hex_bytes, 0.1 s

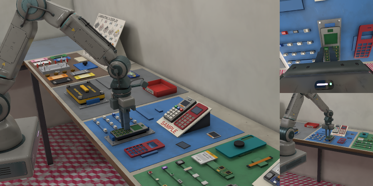R -95 593 1209, 1 100 0, 45 0 -89, 18. Base. Camera 631, -3 36 93, 100 7 0

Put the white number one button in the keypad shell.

8057FB7CE800800800D5E800800800
